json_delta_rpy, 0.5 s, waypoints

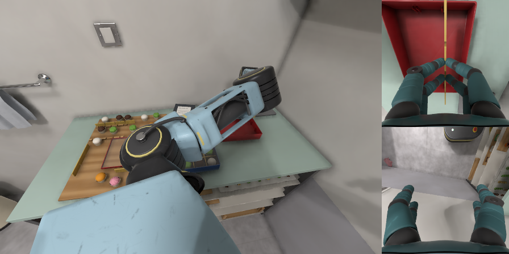R 484 -204 244, 0 0 -100, 0 100 0, 112, tips 19 -66 131, 19 66 131, -19 66 131, -19 -66 131. L 516 538 80, 0 0 -100, 25 97 0, 0, tips 19 7 130, 19 -7 130, -19 -7 131, -19 7 130. Base. Head 70 44. Camera 83 77 559, 25 67 -70, 94 -35 0

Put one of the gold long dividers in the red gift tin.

{"right": {"position": {"x": 0.0, "y": 0.5, "z": 0.0}}, "left": {"position": {"x": -7.0, "y": -1.7, "z": -2.0}, "rotation": {"roll": -1.1, "pitch": -2.9, "yaw": -0.9}, "thumb": {"thumb_x": 0.0, "thumb_y": -9.9, "thumb_z": -4.4}, "index": {"index_x": 0.0, "index_y": 15.8, "index_z": -8.7}, "middle": {"middle_x": 0.0, "middle_y": 15.0, "middle_z": -7.4}, "ring": {"ring_x": 0.0, "ring_y": -15.0, "ring_z": -7.3}}, "base": {"forward": 0.0, "left": 0.0, "turn_left": -0.1}, "head": {"pan": -0.1, "tilt": 0.0}}
